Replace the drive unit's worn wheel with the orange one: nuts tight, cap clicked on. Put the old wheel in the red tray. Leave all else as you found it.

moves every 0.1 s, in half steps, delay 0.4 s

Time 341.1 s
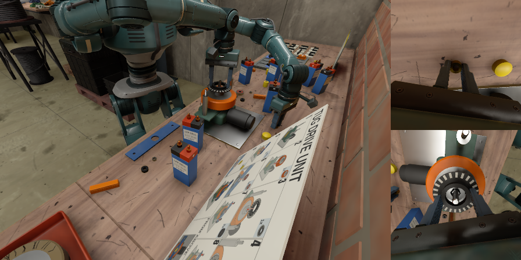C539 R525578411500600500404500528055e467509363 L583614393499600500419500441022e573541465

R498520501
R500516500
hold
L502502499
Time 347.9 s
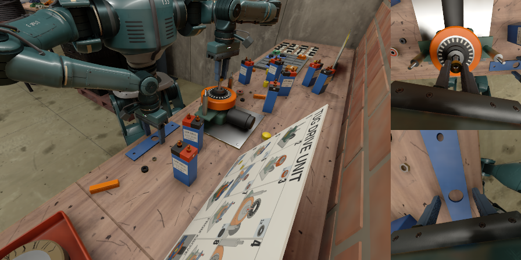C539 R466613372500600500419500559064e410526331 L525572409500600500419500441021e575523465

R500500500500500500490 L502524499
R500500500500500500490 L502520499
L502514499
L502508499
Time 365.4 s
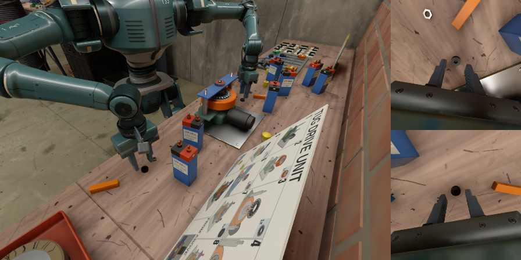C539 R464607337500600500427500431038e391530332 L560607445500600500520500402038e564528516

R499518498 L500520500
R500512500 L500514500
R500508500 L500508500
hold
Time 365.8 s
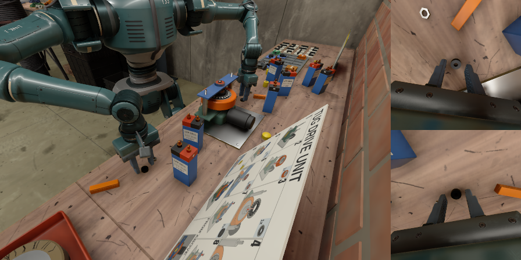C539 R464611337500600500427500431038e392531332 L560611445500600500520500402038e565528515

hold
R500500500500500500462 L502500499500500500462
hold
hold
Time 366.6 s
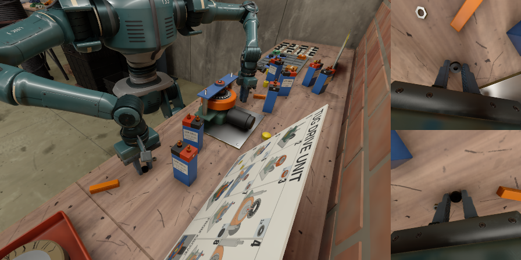C539 R464613337500600501427500431021e393532332 L560614445500600500520500402021e565529514

hold
R500492500 L498492501
R500482500 L498482501
R500462500500496500500 L500462500500498500500
R501444502500492500500 L499444498500494500500
R505424504500486500500 L497424499500488500500
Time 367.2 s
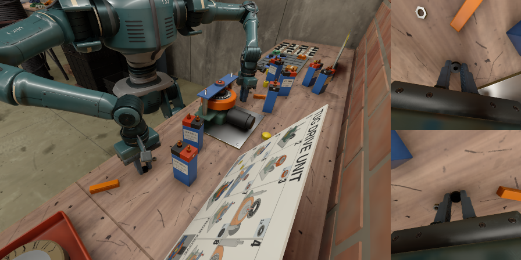C539 R464613337500600500427500431020e393532332 L560614445500600500520500402020e565529514

R507412510500482500500e496458497 L494410497500484500500
R518410520500478500500e510456497 L485402490500480500500e495490507
R530418534500476500500 L478402485501478502500
R546428550500474500500 L469404476501478502500
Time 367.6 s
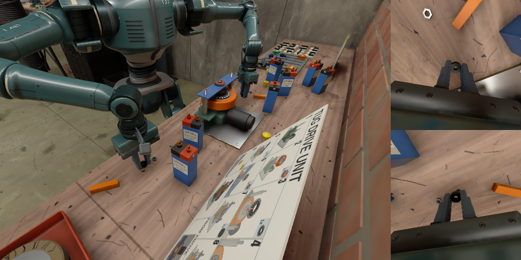C539 R464606337500600500429500429020e391529332 L560606445500600500522500402020e564527517

R556436561500474500500 L460408469501478502500
R560440568500474500500 L452418462500478500500
R560440570500474500500 L448428458500478500500
R562444569500474500500e582464508 L448448458501480502500e529476427
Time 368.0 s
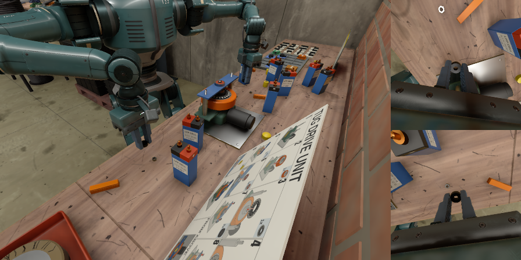C539 R468587341500600500441500419020e393521332 L557586443500600500536500407020e563525518

R562448569502476499500 L454468461501484502500
R564454572502476499500 L465482469500488500500
R566464576500474500500 L475496479498492501500
R570478578500474500500 L485500490
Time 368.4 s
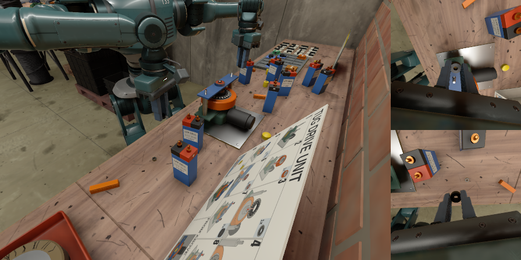C539 R480573356500600500459499409020e408515331 L548567435501600500551499414020e570525506

R571490580500476500500
R564496572502478499500
R554500562501480497500e566494537
R539500543501486497500
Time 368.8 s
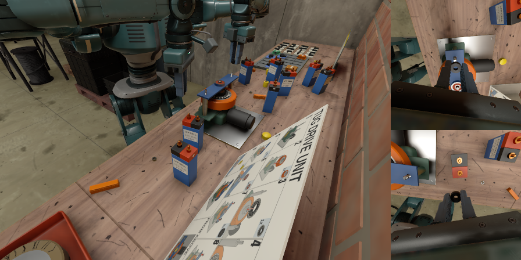C539 R494563372499600500477500403020e427509335 L540563429501600500559500419020e573521495

R523500526500492500500
R510500510
hold
R500500500
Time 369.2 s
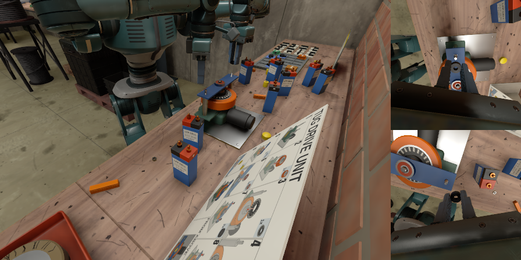C539 R508562388499600500493500400020e445507344 L539563428500600500559499419020e573521494

hold
hold
R500506500 L500506500
R500512500 L502512499
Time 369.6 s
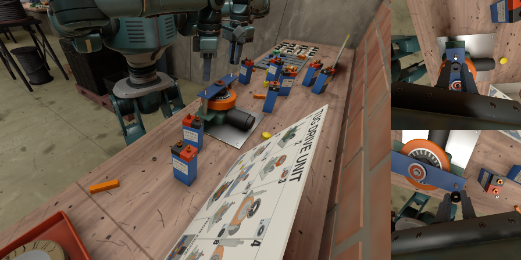C539 R511562391499600500497500400020e449507346 L539563428500600500559499419020e573521494

R500520500 L502520499503500501500
R502528499 L501526502
R502530499501500497500 L501530502
R500528500 L501530502
R500524500 L500526500
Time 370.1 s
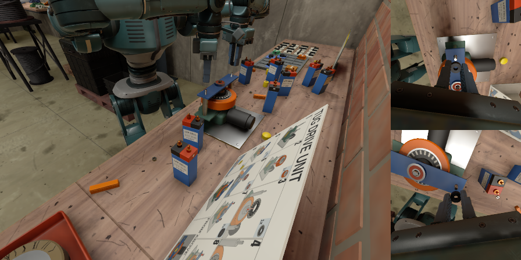C539 R511564391499600500497500400020e449508346 L539564428500600500559500419020e573521495

R500522500 L500520500
R500518500 L500518500
R500518500 L500518500
R500518500 L500516500
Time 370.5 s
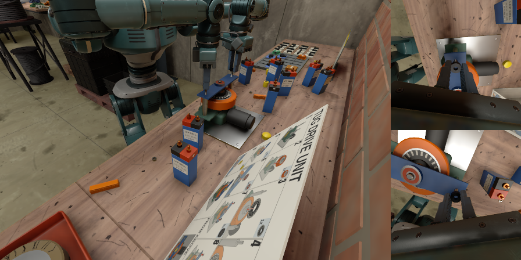C539 R511570391501600500497500400020e449511345 L539571429500600501559501419020e573523495

R500514500 L500514500
R500510500 L500510500
R500506500 L500506500
hold
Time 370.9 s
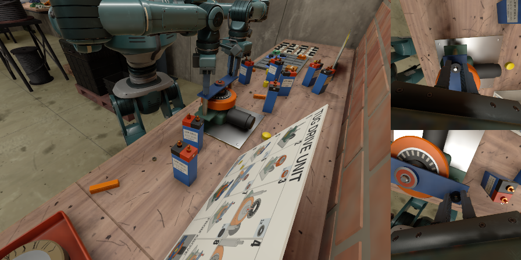C539 R511574391501600500497500400020e450513345 L539575429500600501559500419020e573525495

R500506500
hold
hold
R500502500 L500504500
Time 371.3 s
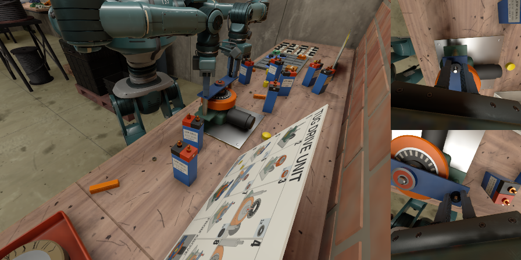C539 R511575391501600500497500400020e450514345 L539576429500600500559500419020e573525496

R500500500501500502516 L500502500500500500516
L500500500
R500500500500500500500
hold
R500498500
R500492500 L502492499
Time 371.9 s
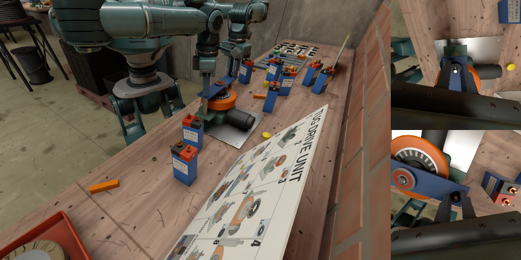C539 R511576391500600500497500400023e450514345 L539576429500600500559500419023e573525496

R500482500 L502484499
R499468498 L501470502
R494458494500500500494 L504460507500500500494
R484454484500504500500 L518458520500498500500
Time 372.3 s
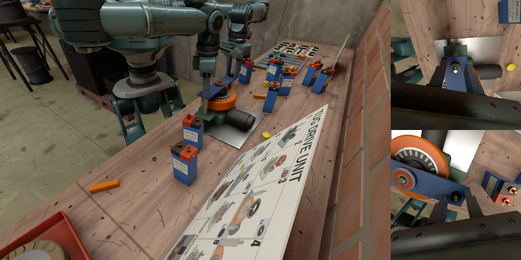C539 R511576391500600500497500400036e450514345 L539576429500600500559500419036e573525496

R470456471500508500500 L532464533
R454466452500512500500 L548480551500496500500
R439482438500516500500e424486464 L561500562500496500500
R431502431500518500500 L565522569500496500500
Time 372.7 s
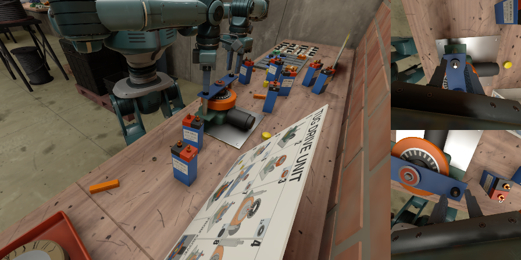C539 R511569391500600500497500400031e449511345 L540570429500600500559500419034e573524496

R430520429500518500500 L565540569500496500500
R433540432501518502500 L565554565502494499500
R437554434499518503500 L563564561502494499500e455504559
R436564437499518503500 L559572559500494500500e459504550
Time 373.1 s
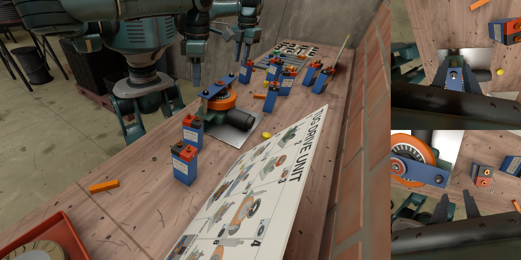C539 R502562381501600500488500401030e437507339 L550566439500600500561500421030e567523512

R440566439500518500500 L555574555499494498500
R443570440500520500500 L545580546499494498500
R444574444498520501500e438530499 L535586536
R457580455498518501500e453530501 L520584521502496499500
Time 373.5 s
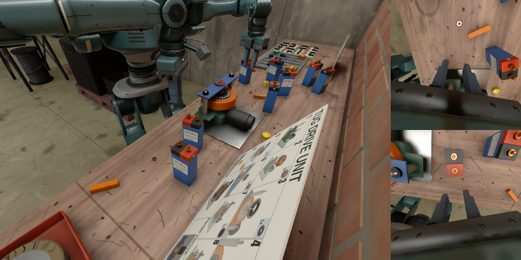C539 R487570365501600500475501403030e418513332 L564577454499600501564501423030e556524529

R468586467500518500500e469534501 L510576510502496499500
R481584481500516500500 L504556503499496498500
R491576491500514500500 L502536499
R499556498500510500500 L500516500
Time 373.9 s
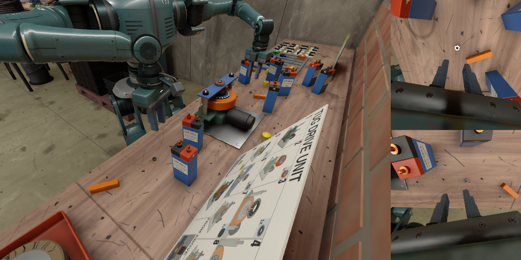C539 R474585352500600500461500408030e401520331 L574594464499600500567501426030e550523534

R500536500500506500500
R500516500
hold
hold
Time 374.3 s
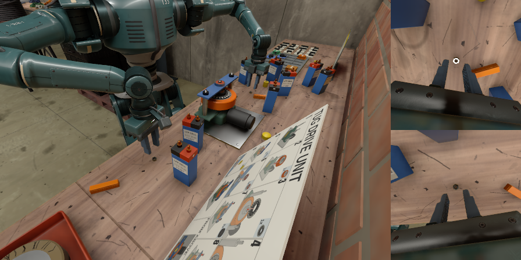C539 R470603347500600500450501413030e397528331 L575607466500600500569500427030e553523532

hold
hold
R500506500 L502508499
R500514500498502501500 L502516499
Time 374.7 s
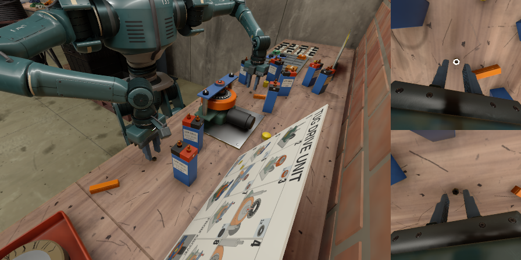C539 R470608347500600500448501415030e398530331 L575608466500600500569500427030e553523531

R501522502 L501524497
R503526501 L499528498
R502520499 L500522500
R500512500 L501512502
L500504500500498500500
R500502500
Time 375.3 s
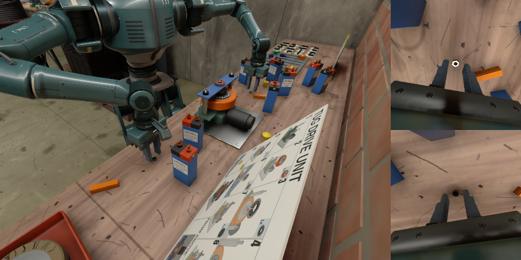C539 R470610348500600500447500415030e399531331 L575611465500600500569500427030e554524530

hold
R500500500500500500470 L500500500500500500470
hold
hold
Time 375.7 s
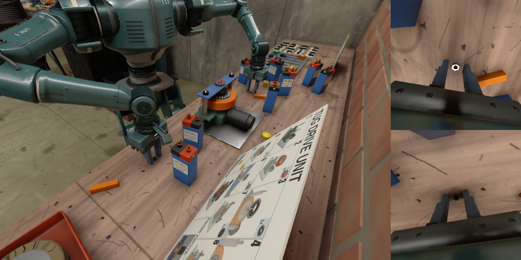C539 R470613348500600500447500415030e400533331 L575614465500600500569500428030e555524529

hold
hold
hold
hold
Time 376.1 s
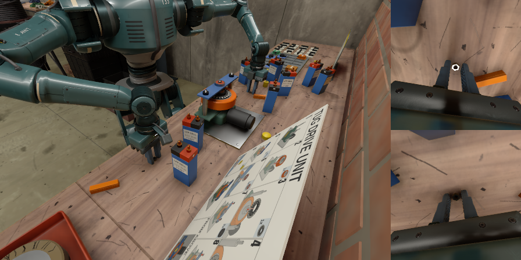C539 R470613348500600500447500415019e400533331 L575614465500600500569500428017e555524529

hold
R500494500 L500494500
R500484500 L500484500
R500468500 L500468500500502500500
R500452500500496500500 L500450500
R501432502501492502500 L496432497
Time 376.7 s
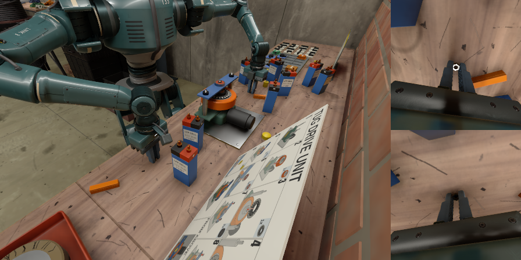C539 R470613348500600500447500415012e400533331 L575614465500600500569500428012e555524529

R505418504501490502500 L493418495501502502500
R514414513500488500500 L483414486501504502500e489504513
R522418524500486500500 L475418475500504500500e497510504
R535422536500486500500 L464422463500504500500
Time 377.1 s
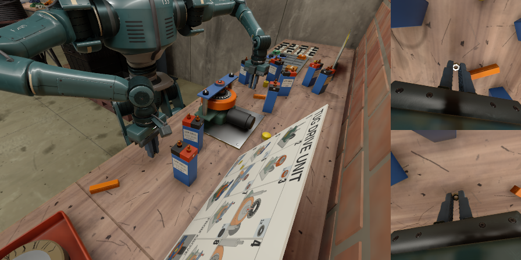C539 R470605348500600500449500414012e398530331 L575605465500600500569500427012e553523531

R544430544500486500500 L454430452
R551434552500486500500e565464503 L448432446501504502500
R556436556500486500500e573460508 L444436444
R558438557502486499500e576464514 L443442442498504501500
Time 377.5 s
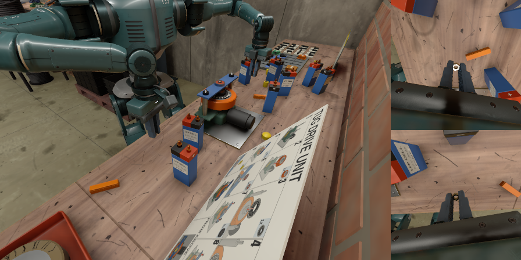C539 R473587351500600500457500410012e400522331 L571587461500600500567500426012e550523534

R559442559502484499500e576466518 L440450439
R560454561500486500500 L438464436501504502500
R562466564500486500500 L437478434
R566482567502486499500 L442488438500502500500
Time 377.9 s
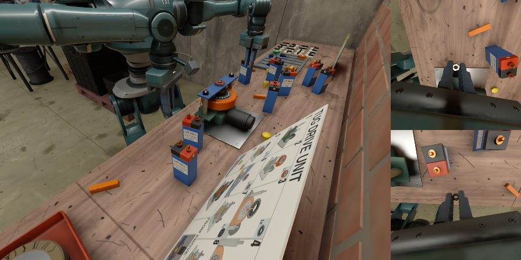C539 R485572363500600499467499406012e413514332 L559572449500600500565500424012e558524526

R566494567502486499500 L449496448498502501500
R559504559500488500500 L465500464498502501500
R549508548500490500500 L479500477
R532510533499492498500 L490500490
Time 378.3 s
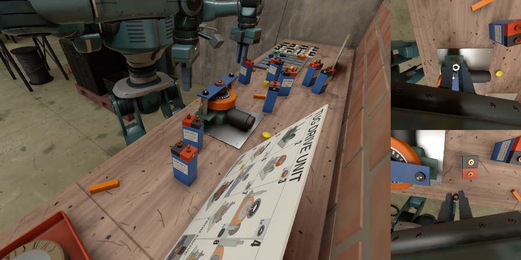C539 R498563377500600500478500403012e431508336 L546565435500600501564501423012e569523508

R519508519
R509506509502498499500
hold
R500500500
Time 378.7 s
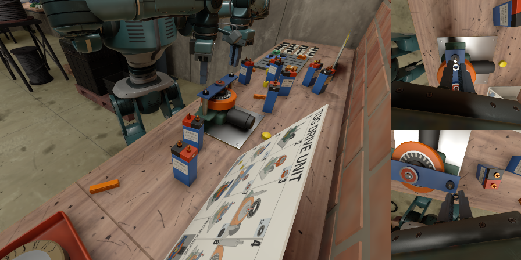C539 R510564389499600500486500401012e447508344 L539565428500600500563500422012e573522495

hold
hold
R500504500 L500506500
R500512500 L500512500
